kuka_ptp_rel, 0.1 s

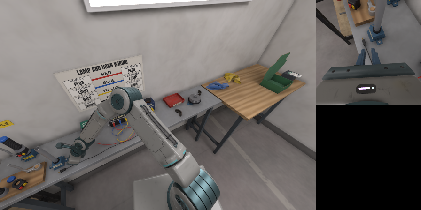R joints -28 60 37 97 -16 -1 -37, 363 581 63, -3 67 -75, 100 5 1, 18. Torso joints 566. Camera 4 134 781, 70 -14 -70, -20 -98 0

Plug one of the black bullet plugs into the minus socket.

PTP_REL {A1 1.29, A2 2.50, A3 2.75, A4 -2.37, A5 -2.13, A6 3.66, A7 -2.82}
